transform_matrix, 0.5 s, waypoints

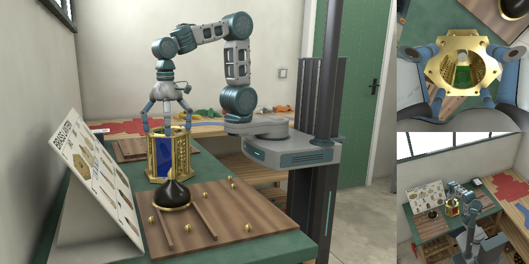R 517 68 181, 0 0 -100, 99 -17 0, 123, tips 0 -72 157, 71 0 157, 0 70 157, -71 0 157. Base. Camera 693 1013 394, -28 -93 -24, -96 30 -1
matrix: 0.169 0.986 0.001 0.517 0.986 -0.169 -0.001 0.068 -0.001 0.001 -1.000 0.181; gripper: 0.123; thumb: 0.000 -0.072 0.157; index: 0.071 0.000 0.157; middle: 0.000 0.070 0.157; ring: -0.071 0.000 0.157
base: 0.000 0.000 0.000

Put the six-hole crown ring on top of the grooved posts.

matrix: 0.169 0.986 0.003 0.517 0.986 -0.169 -0.001 0.068 0.000 0.003 -1.000 0.178; gripper: 0.108; thumb: 0.000 -0.038 0.154; index: 0.021 0.000 0.149; middle: 0.000 0.023 0.150; ring: -0.022 0.000 0.149
